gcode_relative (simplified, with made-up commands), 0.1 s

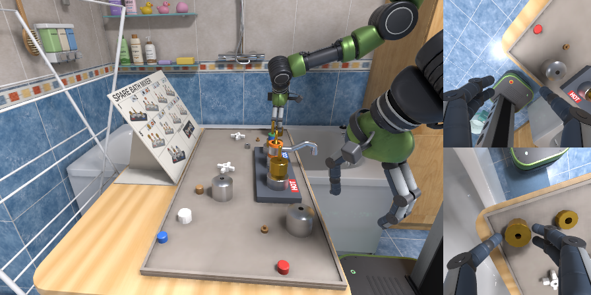R 490 -314 50, -1 0 -100, 21 98 0, 49, tips 0 -34 146, 12 32 147, -12 32 147. L 420 294 143, 0 0 -100, 61 -79 0, 74, tips 0 46 145, 12 -45 146, -12 -45 147. Base. Camera 606 650 406, 11 -90 -43, -99 -11 -3

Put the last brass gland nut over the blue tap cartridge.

T1 G91 G1 X0.0 Y0.0 Z0.0 A0.0 B0.0 C0.0 S39.6
T1 M100 (thumb) 0.0 1.7 0.0
T1 M100 (index) 0.0 -2.6 0.0
T1 M100 (middle) 0.0 -1.6 0.0
T2 G91 G1 X0.0 Y0.0 Z0.0 A0.0 B0.0 C0.0 S73.8
